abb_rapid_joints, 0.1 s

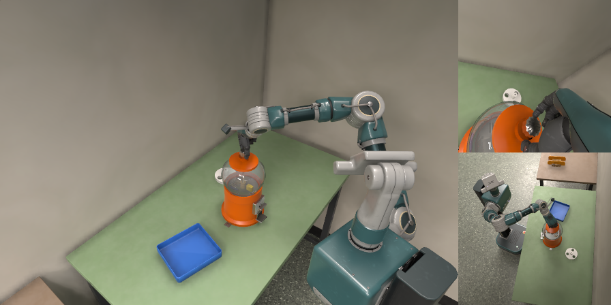R joints 134 22 -118 93 93 -78 86, 585 -45 1172, -1 -1 -100, 93 -37 0, 26, tips 15 18 124, 15 75 125, 6 43 74, -10 40 66, -21 39 60. Torso joints 682. Base. Camera -162 555 1910, 64 -46 -61, -59 -81 -1
MoveAbsJ [134.5,22.1,-118.3,93.0,93.1,-77.6,86.1], vmax, fine, tool0;
g_MoveTo 25.8;
Set_thumb [14.9,18.3,124.1];
Set_index [14.8,74.9,125.0];
Set_middle [6.4,43.3,73.7];
Set_ring [-9.8,40.3,65.9];
Set_little [-21.4,39.2,59.8];
Set_torso [681.9];
Set_base [0.0,0.0,0.0];

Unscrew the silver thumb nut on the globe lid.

MoveAbsJ [133.8,12.0,-121.4,82.4,100.0,-92.5,108.2], vmax, fine, tool0;
Set_thumb [14.9,18.6,124.1];
Set_index [14.8,74.8,124.9];
Set_middle [6.3,43.4,73.1];
Set_ring [-9.9,40.4,66.2];
Set_little [-21.2,39.2,59.8];
Set_base [0.1,-0.1,0.0];
